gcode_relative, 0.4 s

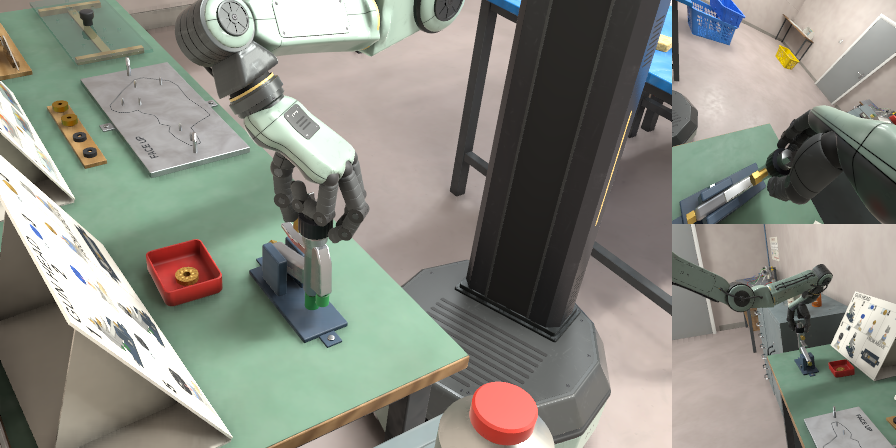R 693 8 173, 0 0 -100, -26 97 0, 48, tips 19 22 149, 31 90 150, 8 90 150, -13 48 80. Base. Camera 1302 503 747, -64 -48 -60, -63 77 5

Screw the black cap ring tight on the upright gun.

G91 G1 X0.0 Y0.0 Z0.0 A0.0 B0.0 C-0.4 S36.0
M100 (thumb) 0.4 5.8 0.0
M100 (index) 0.0 -8.6 0.0
M100 (middle) 0.0 -7.3 0.0
